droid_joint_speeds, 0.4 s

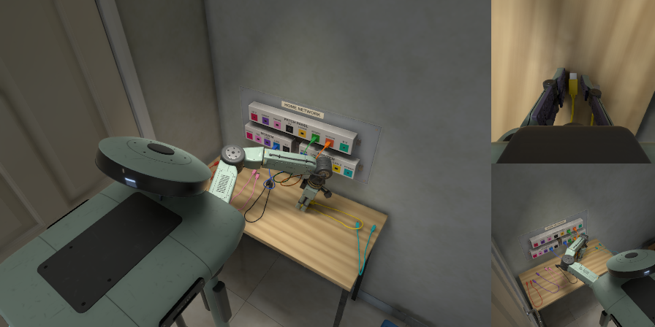R joints -30 101 102 92 -95 -94 -161, 746 -68 25, -6 29 -96, 98 19 -1, 27. Torso joints 587. Base. Camera -167 -499 1123, 59 48 -65, 59 -81 -6

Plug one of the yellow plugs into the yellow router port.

[0.12, -0.03, -0.01, -0.10, 0.00, -0.03, -0.03, 0.77, 0.000, 0.000, 0.000, 0.000]
